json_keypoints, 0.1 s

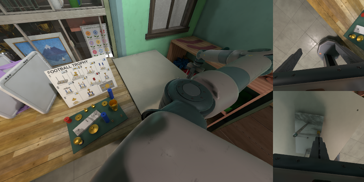R 63 -862 106, 3 10 -99, -96 28 0, 2. L 410 364 395, 0 0 -100, 37 -93 0, 128. Base. Head -55 50. Camera 96 -65 711, 37 -53 -76, -82 -57 0
{"right": {"points": [59.8, -873.7, 225.9, 74.0, -865.4, 106.5, 52.9, -859.1, 106.5]}, "left": {"points": [410.7, 363.8, 515.5, 437.9, 295.2, 395.4, 382.8, 432.5, 395.5]}, "base": [0.0, 0.0, 0.000], "head": [-0.962, 0.867]}

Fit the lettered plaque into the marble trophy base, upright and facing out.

{"right": {"points": [60.5, -873.0, 215.7, 73.7, -864.9, 96.3, 54.4, -859.2, 96.3]}, "left": {"points": [410.7, 364.2, 515.6, 438.0, 295.5, 395.6, 382.8, 432.8, 395.7]}, "base": [0.0, 0.1, 0.000]}
